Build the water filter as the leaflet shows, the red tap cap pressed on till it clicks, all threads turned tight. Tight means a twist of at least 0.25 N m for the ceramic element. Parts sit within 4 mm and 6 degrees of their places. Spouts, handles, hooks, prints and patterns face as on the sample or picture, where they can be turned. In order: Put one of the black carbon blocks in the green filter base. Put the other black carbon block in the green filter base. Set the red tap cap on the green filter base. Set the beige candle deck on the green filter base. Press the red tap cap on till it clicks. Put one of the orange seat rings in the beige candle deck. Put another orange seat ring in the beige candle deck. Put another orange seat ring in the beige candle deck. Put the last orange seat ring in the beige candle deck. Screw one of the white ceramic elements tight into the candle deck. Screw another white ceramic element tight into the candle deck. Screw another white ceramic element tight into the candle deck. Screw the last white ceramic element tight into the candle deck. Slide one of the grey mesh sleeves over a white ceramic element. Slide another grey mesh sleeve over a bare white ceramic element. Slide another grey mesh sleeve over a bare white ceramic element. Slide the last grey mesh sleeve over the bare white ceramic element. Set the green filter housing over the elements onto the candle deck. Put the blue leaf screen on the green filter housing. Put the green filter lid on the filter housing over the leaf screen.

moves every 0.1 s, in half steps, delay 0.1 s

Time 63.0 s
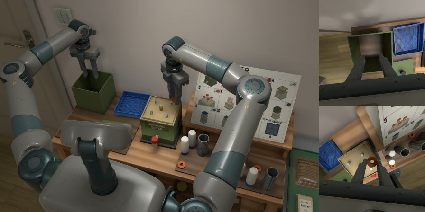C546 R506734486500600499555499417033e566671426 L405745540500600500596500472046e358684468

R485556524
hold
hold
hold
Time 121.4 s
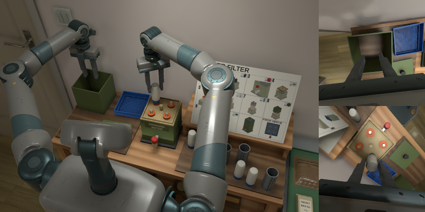C546 R486731499500600500408500461043e542666434 L405745540500600500596500472046e358684468

R500498496500356500500
R500498496500356500500
R502498496500356500500
R502500496500356500500
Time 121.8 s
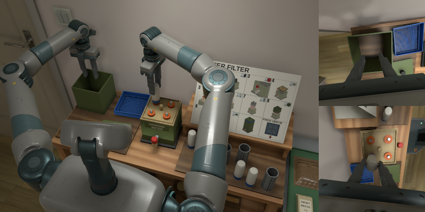C546 R486731499500600500462500407043e542669434 L405745540500600500596500472046e358684468

R502498496500356500500
R502498496500356500500e493512505
R500498496499356502500
R500498496500356500500
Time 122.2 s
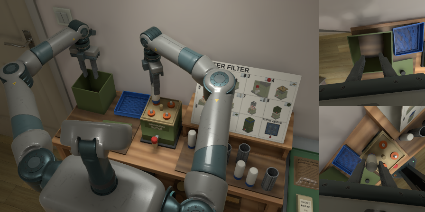C546 R486731499500600500539500408043e543671435 L405745540500600500596500472046e358684468

R502498496500356500500
R502498496500356500500
R502498496500356500500
R502498496500356500500
